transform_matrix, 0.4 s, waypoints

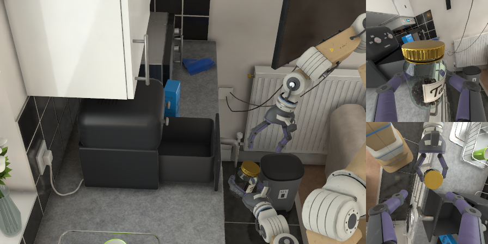R 382 26 286, 7 32 -94, 53 79 31, 81, tips 0 -50 146, 0 48 147. L 400 83 161, 86 -47 -19, -51 -81 -28, 58, tips 0 35 145, 0 -39 146. Camera -174 931 1256, 54 -53 -65, -68 -73 2
right matrix: -0.847 0.527 0.072 0.382 0.520 0.791 0.323 0.026 0.113 0.311 -0.944 0.286; gripper: 0.081; thumb: 0.000 -0.050 0.146; index: 0.000 0.048 0.147
left matrix: 0.020 -0.508 0.861 0.400 -0.334 -0.815 -0.473 0.083 0.942 -0.278 -0.186 0.161; gripper: 0.058; thumb: 0.000 0.035 0.145; index: 0.000 -0.039 0.146

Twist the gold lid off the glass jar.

right matrix: -0.834 0.545 0.089 0.382 0.540 0.771 0.338 0.032 0.115 0.330 -0.937 0.275; gripper: 0.082; index: 0.000 0.049 0.147
left matrix: 0.016 -0.460 0.888 0.385 -0.381 -0.824 -0.420 0.071 0.924 -0.332 -0.188 0.173; gripper: 0.043; thumb: 0.000 0.008 0.137; index: 0.000 0.003 0.132
